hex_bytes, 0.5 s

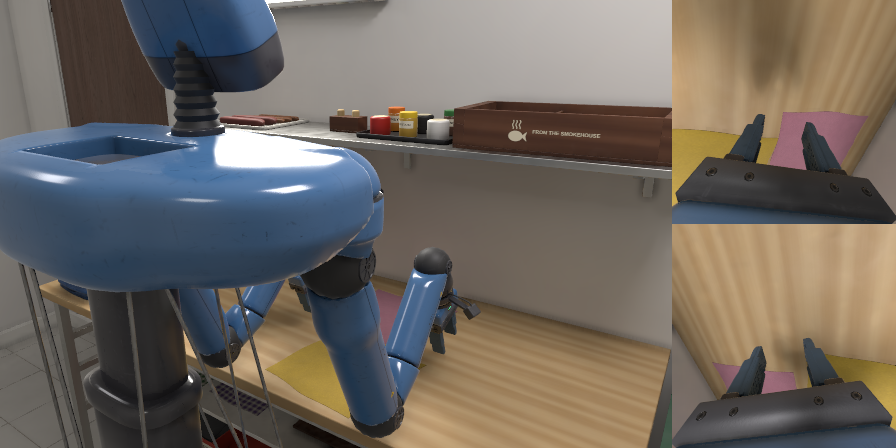R 241 640 1127, 20 94 28, -55 35 -76, 53. L -68 643 1350, 21 94 28, 55 -35 76, 53. Base. Camera 724, -1 30 95, 100 2 0

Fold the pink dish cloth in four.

7987768497AF8067FE6EA7EA88C8508517F97FD6F7800800800
